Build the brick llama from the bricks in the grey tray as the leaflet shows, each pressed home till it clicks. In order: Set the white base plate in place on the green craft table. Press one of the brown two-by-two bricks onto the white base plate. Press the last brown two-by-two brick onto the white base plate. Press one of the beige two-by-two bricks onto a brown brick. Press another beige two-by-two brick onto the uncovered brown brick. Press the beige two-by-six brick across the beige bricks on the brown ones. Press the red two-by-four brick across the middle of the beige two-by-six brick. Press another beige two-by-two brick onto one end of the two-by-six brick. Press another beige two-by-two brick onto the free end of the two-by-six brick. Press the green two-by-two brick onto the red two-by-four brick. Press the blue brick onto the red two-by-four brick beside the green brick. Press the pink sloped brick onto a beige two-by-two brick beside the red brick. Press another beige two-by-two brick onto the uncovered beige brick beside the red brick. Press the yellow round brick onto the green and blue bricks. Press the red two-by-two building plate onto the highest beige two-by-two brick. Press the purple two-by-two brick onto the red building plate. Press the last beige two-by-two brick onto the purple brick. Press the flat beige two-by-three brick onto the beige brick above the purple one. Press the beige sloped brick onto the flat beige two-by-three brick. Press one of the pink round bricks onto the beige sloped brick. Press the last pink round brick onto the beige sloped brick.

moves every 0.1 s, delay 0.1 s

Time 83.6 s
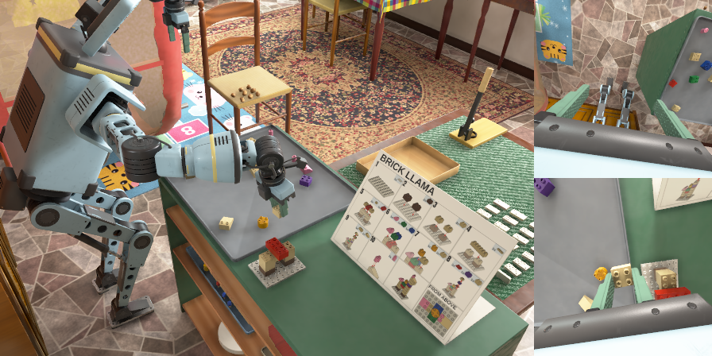C539 R513738497516598511559500419030e428686493 L424688668500600500554500416110e368653718

R510503456499504500500
R508512465500503500500
R505517480
R502518494
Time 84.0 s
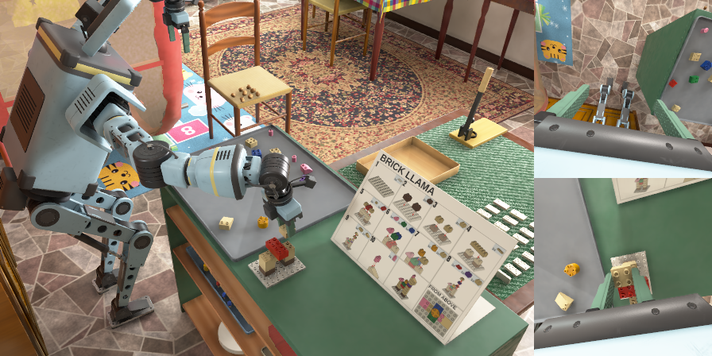C539 R516740479516598511555501417030e434693496 L424688667500600500554500416110e368653718

R500511499
R500503500
hold
hold
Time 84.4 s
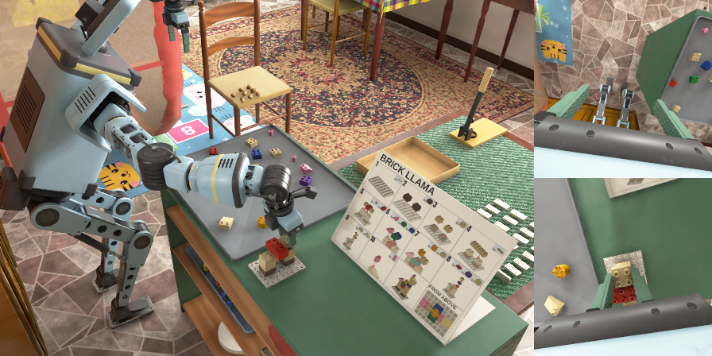C539 R516744479516598510555500417030e434693496 L424688668500600500554500416110e368653718

hold
hold
R500500501
hold
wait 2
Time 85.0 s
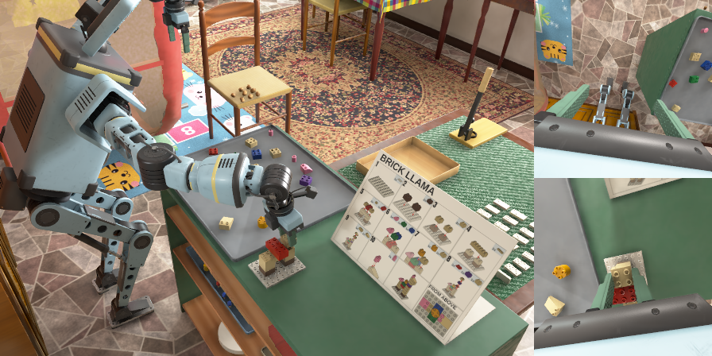C539 R517744479516598510555500417030e434693496 L424688668500600500554500416110e368653718

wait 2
R499502499499501500500
R497505498
R497505498
R499504499
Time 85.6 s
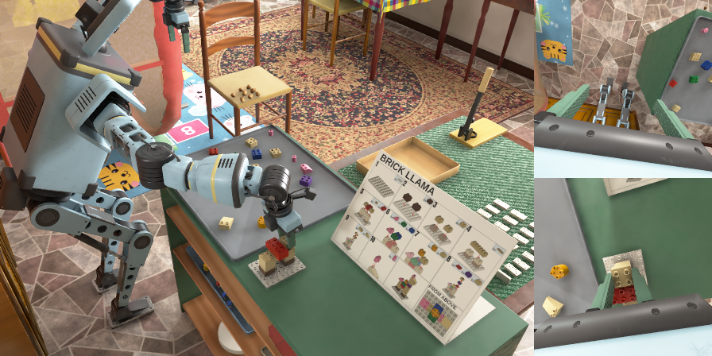C539 R516745478516598509554499416030e433692495 L424688668500600500554500416110e368653718

R500504500
R500504500
R500510501
R501516501
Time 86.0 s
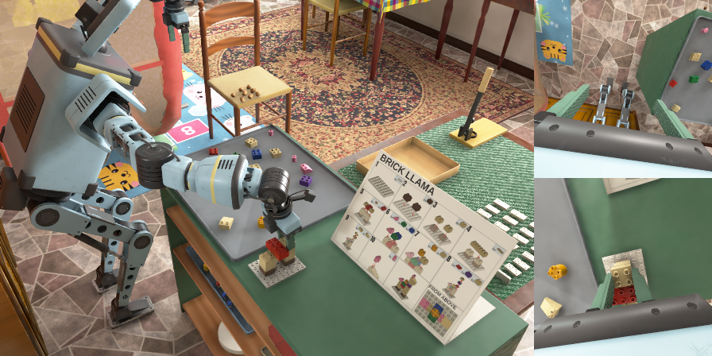C539 R516747478517598509554499416030e433692495 L424688668500600500554500416110e368652718

R501515501
hold
hold
R501507501
R500501501500500502513
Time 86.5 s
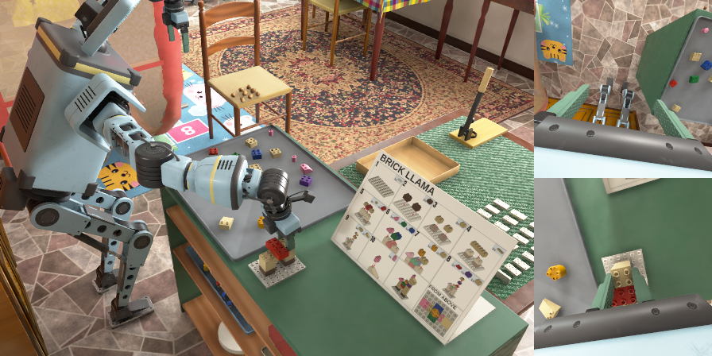C539 R516747478517598509554498416030e433692495 L424688668500600500554500416110e368653718

R500500500
hold
hold
R500497501
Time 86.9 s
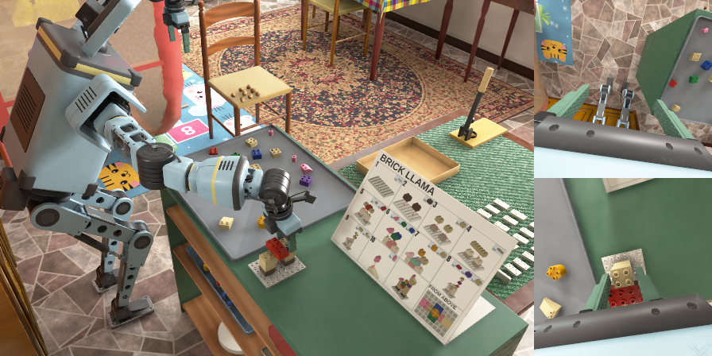C539 R516747478516598509554499416043e433693495 L424688668500600500554500416110e368653718

R500489501
R499481503
R499480517
R498485534499501501500
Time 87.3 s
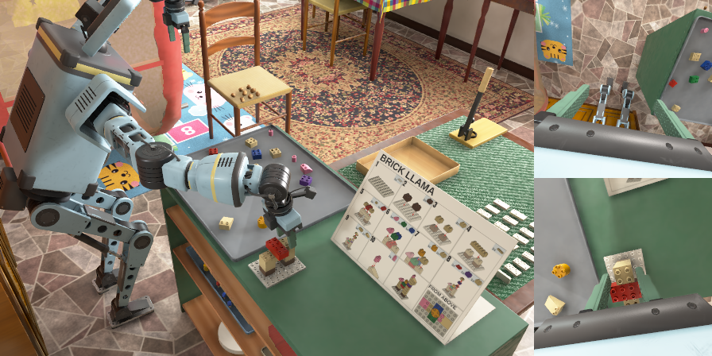C539 R515741480516598509554499416043e432691495 L424688667500600500554500416110e368652718

R497494545498502502500
R497502550498502502500
R497506553499502502500
R497506553500502502500
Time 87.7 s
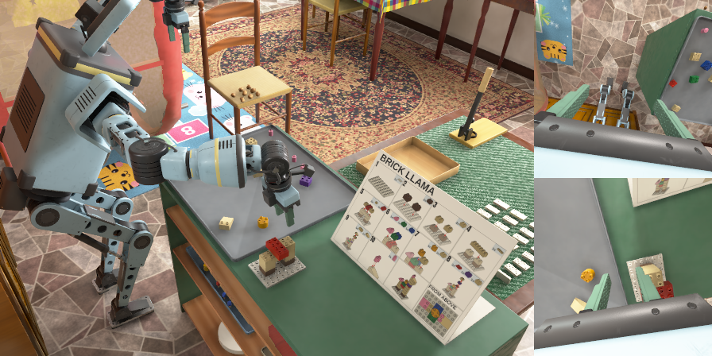C539 R515739497514599507552498415043e430688494 L424688668500600500554500416110e368652718

R497506552500502502500
R497506552499502502500
R498506552499502502500
R498506552499502502500
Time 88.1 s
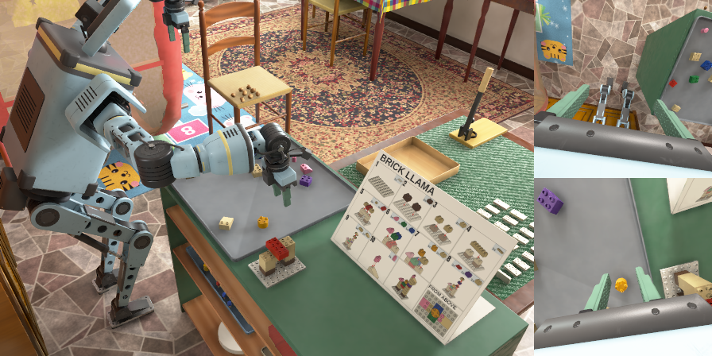C539 R514742523511599505549499413043e436696497 L424688668500600500554500416110e368652718

R497505552499502502500
R497506552499502502500e523530523
R498506552499502502500
R498506552499502502500
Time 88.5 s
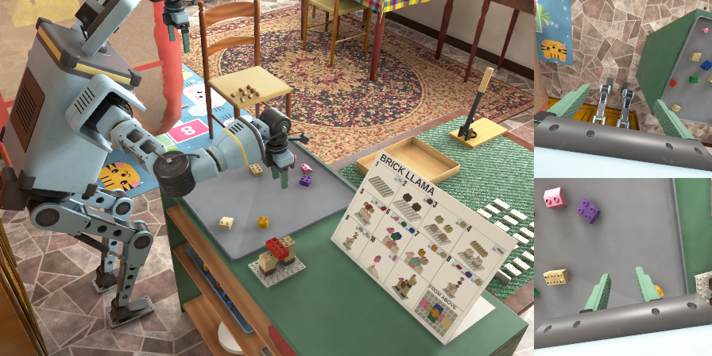C539 R513745546508600503547499412043e446709507 L424688667500600500554500416110e368652718

R497507553500502502500
R497506553500501502500e522514534
R497506552499501502500e520507533
R497505552499502502500e519501533
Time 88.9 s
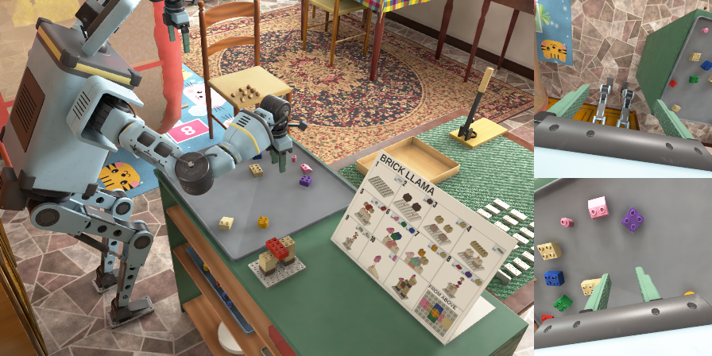C539 R512747570505600501545499410043e456716522 L424688668500600500554500416110e368653718

R497506553499502503500e518497535
R497506552500502502500e517498537
R497507548500502502500e514497534
R498509542e511499532
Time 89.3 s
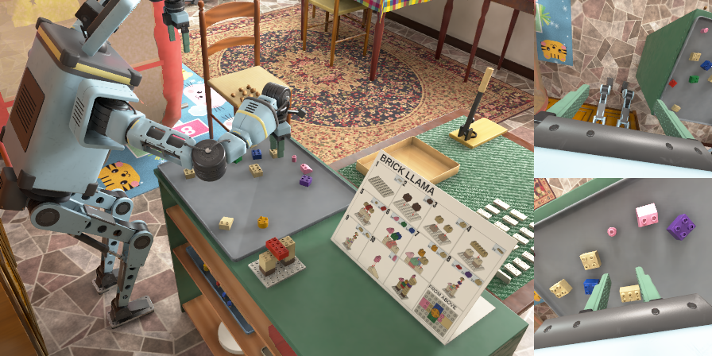C539 R511750590502600500542499409043e462715534 L424688668500600500554500416110e368652718

R499510529500501501500e506503523
R499512517
R500508507
hold
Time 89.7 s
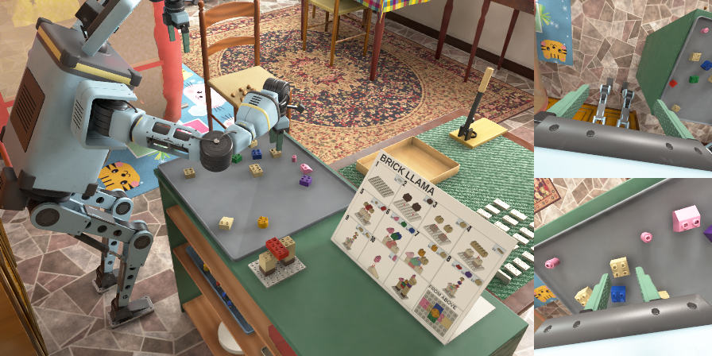C539 R510755604500600499540499409043e465717545 L424688668500600500554500416110e368653718

hold
hold
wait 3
R500500499
hold
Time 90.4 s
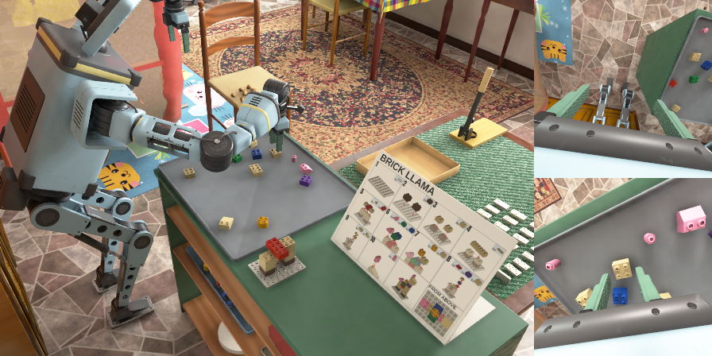C539 R511755604500600499540499409043e465717544 L424688668500600500554500416110e368653718

hold
hold
R499507501
R499514501
R499517501
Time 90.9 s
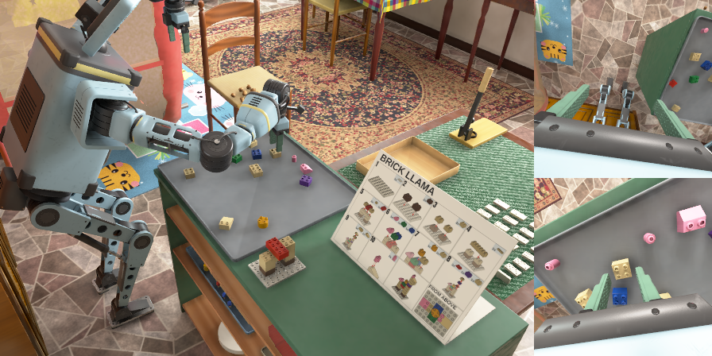C539 R510756604500600500540499409043e465717544 L424688668500600500554500416110e368652718

R500515500
R500510500
R500505500
R500502500
